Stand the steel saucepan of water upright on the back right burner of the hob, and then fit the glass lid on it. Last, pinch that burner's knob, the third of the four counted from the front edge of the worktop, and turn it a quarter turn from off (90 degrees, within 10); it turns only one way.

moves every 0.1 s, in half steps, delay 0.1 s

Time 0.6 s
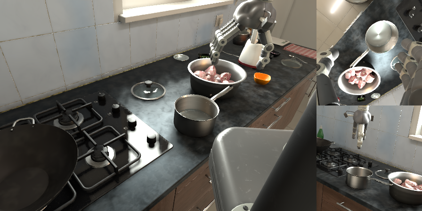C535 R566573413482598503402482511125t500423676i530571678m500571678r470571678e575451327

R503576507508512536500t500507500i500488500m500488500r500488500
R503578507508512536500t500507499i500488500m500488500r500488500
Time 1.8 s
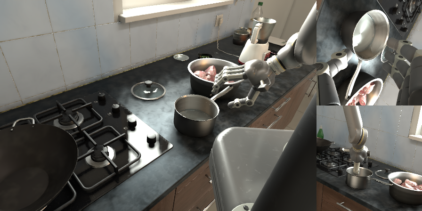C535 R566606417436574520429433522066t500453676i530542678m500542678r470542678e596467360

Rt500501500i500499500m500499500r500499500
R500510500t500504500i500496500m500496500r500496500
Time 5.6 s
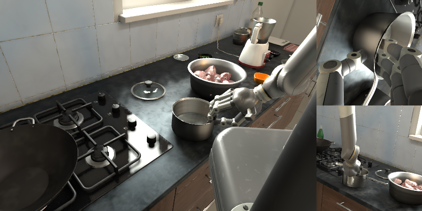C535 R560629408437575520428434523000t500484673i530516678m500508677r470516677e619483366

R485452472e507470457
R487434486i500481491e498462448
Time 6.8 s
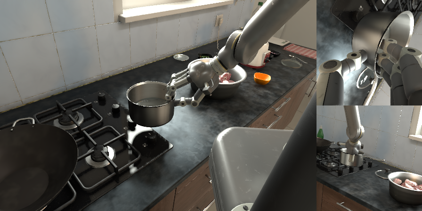C535 R513609412434575507426434509000t500484673i530516678m500508677r470517678e598475369

R396494523503486505500t500523489r500484493e444526546
R396494523503488507500e441526540
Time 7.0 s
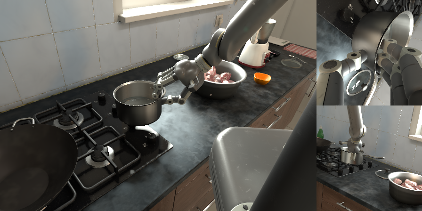C535 R502609415433575503426433505000t500484673i530516678m500508677r470517678e589476374

R396494523503488505500e440528537
R397492525503486505500e439530535
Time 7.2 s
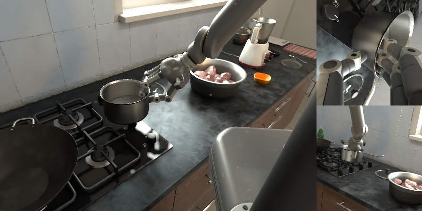C535 R490609417433574500426433501000t500484673i530516678m500508677r470517678e581479377

R397494525503486505500
R397494525503488505500
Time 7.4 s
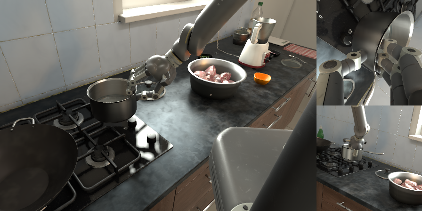C535 R478609419433574496426433497000t500484673i530516678m500508677r470517678e572482380

R397494525501488506500
R396494523501486506500
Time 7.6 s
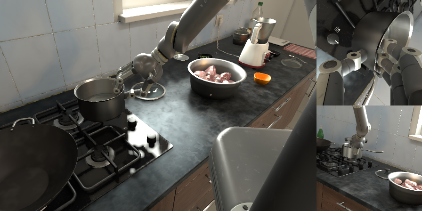C535 R466609422433574492427432493000t500484673i530516678m500508677r470517678e564485383

R396496523503488505500
R396496523503488507500
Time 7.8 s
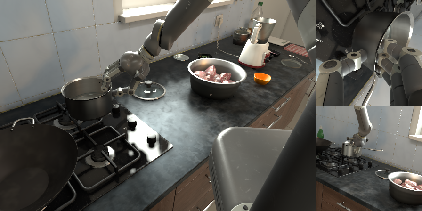C535 R455609424433574489427432489000t500484673i530516678m500508677r470517678e555490384

R408504520502490508500e437552516
R422516518e443552515
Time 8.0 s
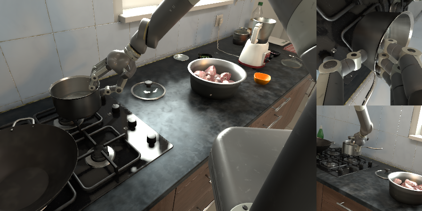C535 R444610426433573485428432486000t500484673i530516678m500508677r470517678e546495385

R445520514503500505500e465544516
R465514510t500522490i500481491e484530512
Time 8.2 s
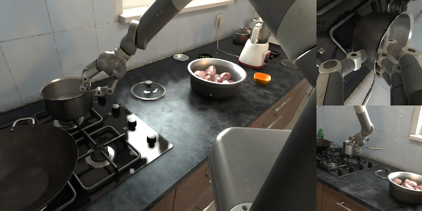C535 R437613427433573485428432485000t500484673i530516678m500508677r470517678e540500386

R485506507e496520511
R497498503e507510510
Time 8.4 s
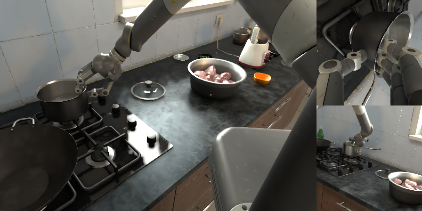C535 R434615428433573485428432485000t500484673i530516678m500508677r470517678e538502387

Re512502508
R504492500501500506500
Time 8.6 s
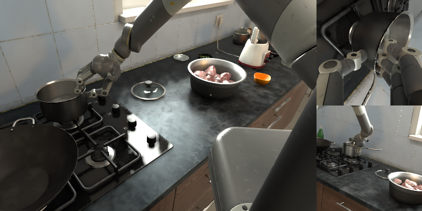C535 R434615428433573486428432485000t500484673i530516678m500508677r470517678e538502387

hold
R502494499501500506500
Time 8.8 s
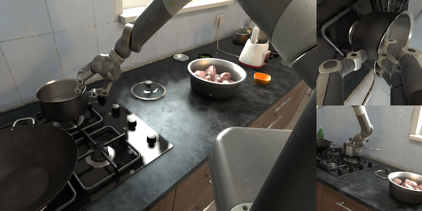C535 R434615428433573486429431485000t500484673i530516678m500508677r470517678e539502387

R502500499
R501506497503500505500
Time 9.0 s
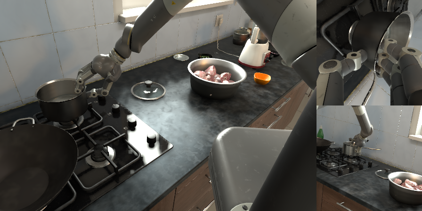C535 R434615428432572486429431485000t500484673i530516678m500508677r470517678e539503387

R501512497503500503500
R500512496503500503500
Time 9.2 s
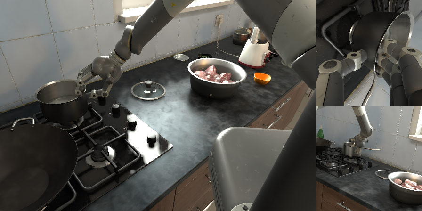C535 R434617428433573487429432484000t500484673i530516678m500508677r470517678e539503387

R500508496t500522491i500480491r500483492
hold
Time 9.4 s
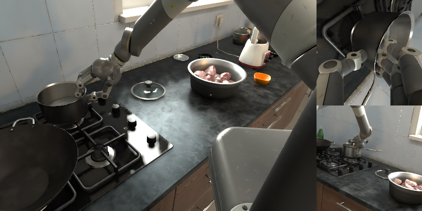C535 R434618427433573488429432483000t500484673i530515678m500508677r470516678e539504388

hold
R500500500500500500500t500515494i500486494m500489495r500488495
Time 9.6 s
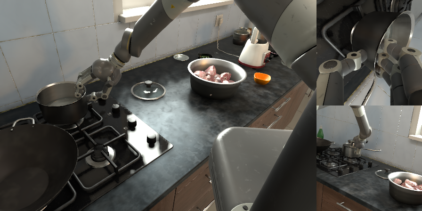C535 R434618427433573488429432484000t500484674i530515678m500508677r470516678e539504388

Rt500504499i500496499m500497499r500496499
R502498499t500499500i500501500m500501500r500501500
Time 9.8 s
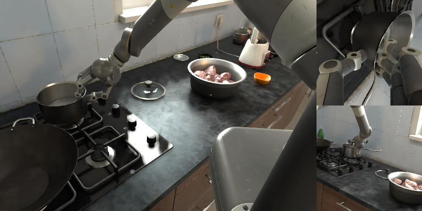C535 R434618427434574488428433483001t500484674i530516678m500508678r470517678e538504387

R504494498t500498500i500502500m500502500r500502500
R504482500t500496500i500503499m500503499r500503499
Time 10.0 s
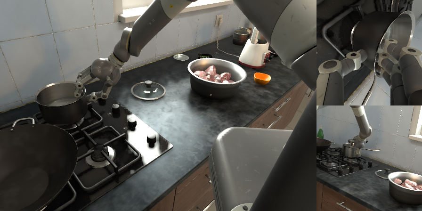C535 R434618427433573488428432484004t500482674i530518679m500510678r470519679e538504387

R510464502t500495500i500504499m500505499r500504499
R520444511501500497500t500484501i500514499m500515499r500513499
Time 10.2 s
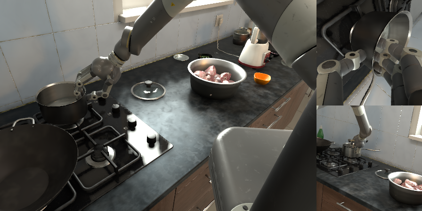C535 R434614427433573488429432484009t500480674i530520678m500513678r470521678e540501386

R535436524504498494500t500477501i500522499m500525499r500520500
R551452545507496486500t500480501i500519500m500525500r500518500
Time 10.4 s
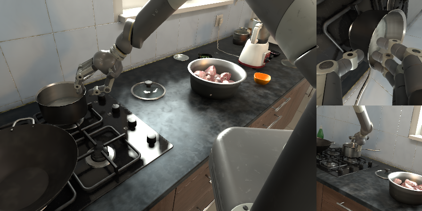C535 R438607430434575489427434482032t500469675i530531678m500524677r470531678e541496384

R565476565509494481500m500518501
R571492573510494478500m500508501r500504500
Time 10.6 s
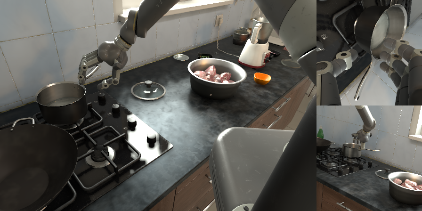C535 R445604437440579490423439479056t500459675i530541678m500539677r470540678e541494382

R574496574511494477500i500501500
R573496572512494474500
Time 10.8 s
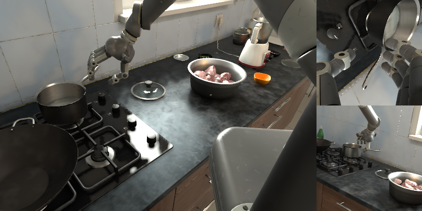C535 R453604445447584492419447474061t500457675i530542678m500541678r470541678e540494382

R571498573512494474500
R571504573511494477500
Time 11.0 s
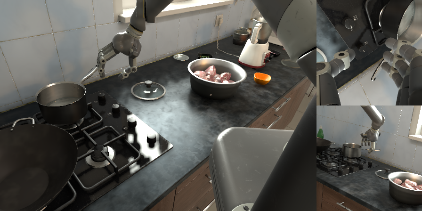C535 R461604453455589495415456470061t500457675i530542678m500541678r470541678e539496383

R574512574511496477500
R573520572511496477500
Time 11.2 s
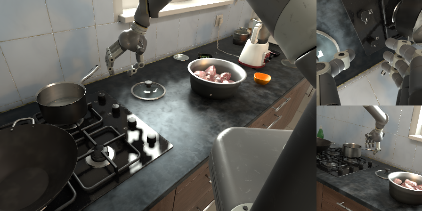C535 R470605461463593498413465467061t500457675i530542678m500541678r470541678e539499384

R569526569511494477500
R568534568511494477500
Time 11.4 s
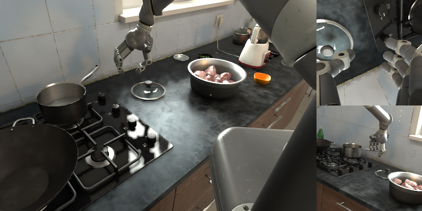C535 R478608469471596501411473463061t500457675i530542678m500541678r470541678e538503387

R568540566511496480500
R562542559511496482500
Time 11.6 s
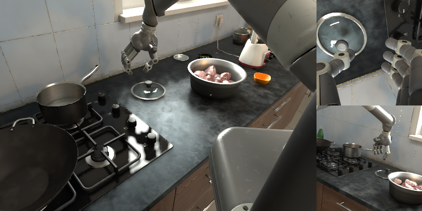C535 R485612477478598504410482461061t500457675i530542678m500541678r470541678e537509389

R554540550510496484500
R536530536508498488500
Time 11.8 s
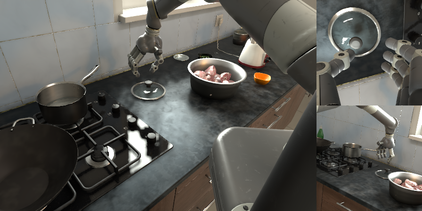C535 R491617483484598508410489459061t500457675i530542678m500541678r470541678e537514392

R524520524505500491500
R512508512
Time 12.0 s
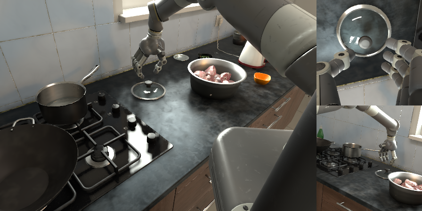C535 R494619486488599509409492459061t500457675i530542678m500541678r470541678e537517393

R503502503
hold
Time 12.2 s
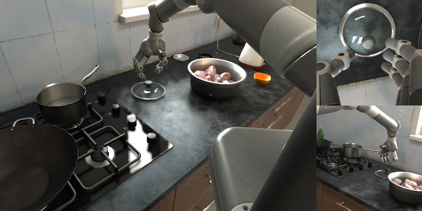C535 R495619486488599510409493459061t500457675i530542678m500541678r470541678e537518393

hold
R500512500t500504500i500496500m500496500r500496500e491508500
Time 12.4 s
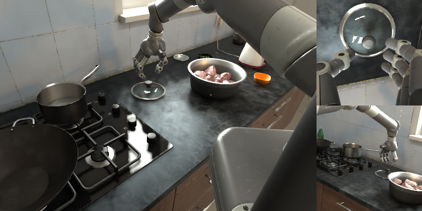C535 R495619486488599510409493459061t500457675i530542678m500541678r470541678e537518393

R500526500i500498500m500498500r500498500
R500538500t500514498i500493499m500493499r500493499
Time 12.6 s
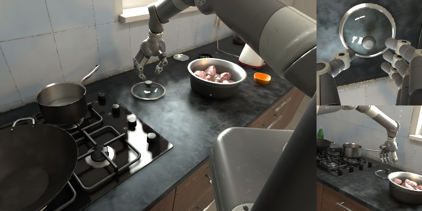C535 R495622486488599510409493459057t500459675i530540678m500539678r470539678e536519393

R500542500t500503500i500498500m500498500r500498500
R501540502t500513498i500492499m500492499r500492499
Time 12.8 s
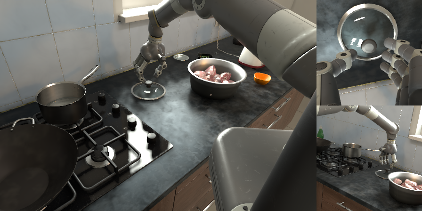C535 R495627486488599510409493459048t500465675i530537677m500536678r470536677e536522394

R500534500t500496502i500500501m500501501r500501501
R500528500
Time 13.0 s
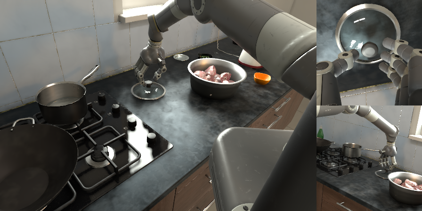C535 R494631486488599510409493459042t500468675i530534677m500534678r470534677e536525394

R502524499i500503501
R502514499t500496500m500501500
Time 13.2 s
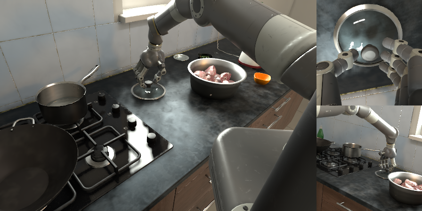C535 R495634486488599510409493459050t500463676i530536678m500537679r470537678e536527395

hold
hold
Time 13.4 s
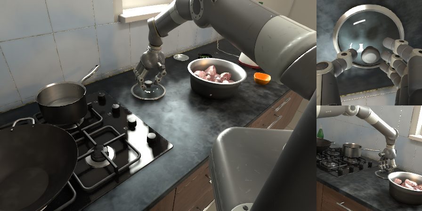C535 R495634486488599510409493459052t500461676i530537678m500537678r470537678e536527395

hold
R500502500t500505500i500495500m500495500r500495500
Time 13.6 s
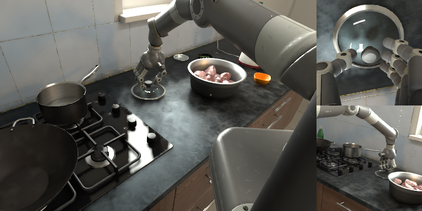C535 R495634486488599510409493459052t500461676i530537678m500537678r470537678e536527395

Rt500512500i500488500m500487500r500488500
Rt500512500i500488500r500488500
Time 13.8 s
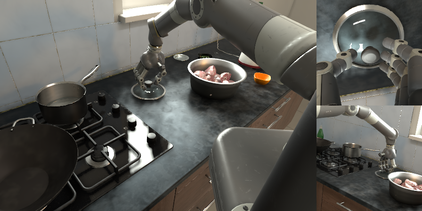C535 R495634486488599510409493459043t500465676i530532678m500532678r470532678e536527395

Rt500512500i500489500m500493500r500488500
Rt500501499i500501499m500499499r500501499
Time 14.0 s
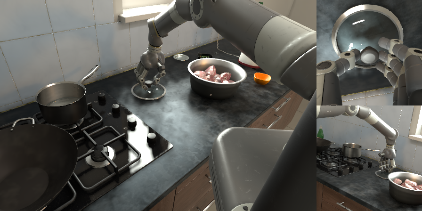C535 R495634486488599510409493459035t500470676i530524678m500529679r470525678e536527395

Rt500505498i500501499m500496498r500501499
Rt500509496i500499498m500492497r500499498
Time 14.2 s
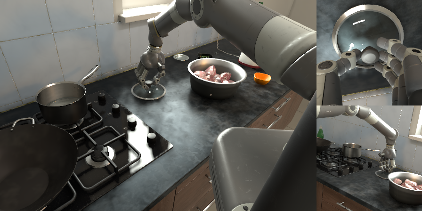C535 R495634486488599510409493459035t500471676i530525678m500529679r470526678e536527395

R500498500t500511496
R500484500t500513496i500494499m500488497r500494499
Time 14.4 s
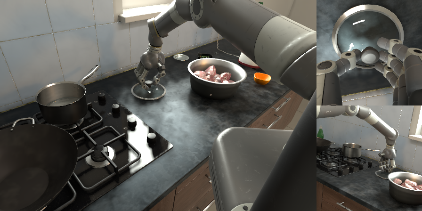C535 R495635486488599510409493459034t500472675i530524677m500529678r470524677e536527395

R500464500
R493438494
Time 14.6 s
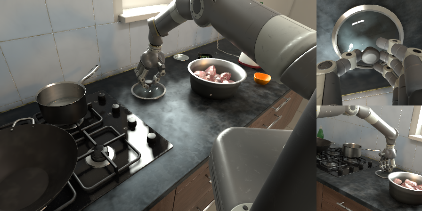C535 R495631486488599510409493459033t500474675i530520676m500530679r470520676e536525394

R485418487i500497500m500485497r500498500
R470410478t500511497m500484496r500498500
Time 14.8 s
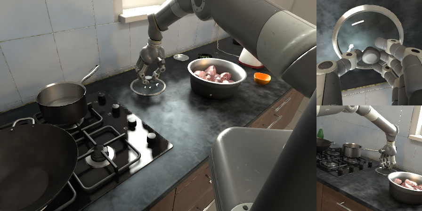C535 R493623485488599510409493459033t500474675i530519676m500531679r470519676e536519392

R460410470
R453412464
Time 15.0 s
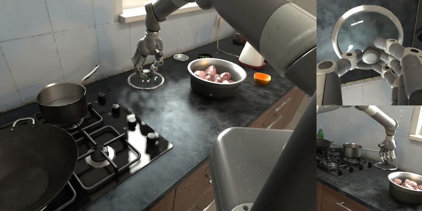C535 R489613482488599510409493459033t500474675i530518676m500530679r470518676e534512389

R452414463499498498500
R448422458499496498500
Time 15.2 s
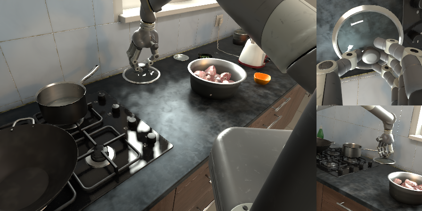C535 R483604478488599510409493458033t500474675i530518676m500530679r470518676e532506385

R440430455500494500500
R432446448498490501500
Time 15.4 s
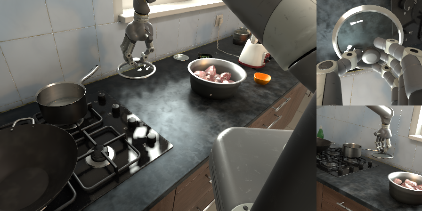C535 R477596473488599510410494456033t500474675i530517676m500530679r470518676e530501381

R425460442498486501500
R420478440500482500500e463488468
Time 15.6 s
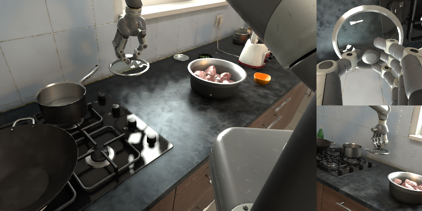C535 R469592466487599509413493452033t500474675i530517676m500530679r470518676e527499378

R419490438500480500500
R418498436500480500500t500512497i500499500m500483496r500499500
